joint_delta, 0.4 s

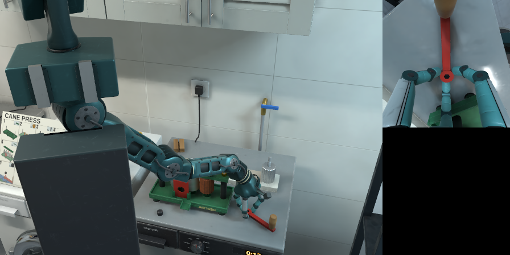R joints 68 34 39 -28 -37 -144, 240 -511 866, -7 -4 -100, -3 100 -4, 25, tips 0 -21 151, 20 11 153, -16 9 151. Torso joints 828. Base. Camera -782 -109 1929, 83 -16 -54, -20 -98 -2

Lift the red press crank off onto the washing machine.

R500492530512481485521t500486501i512506500m487507501 B500500500
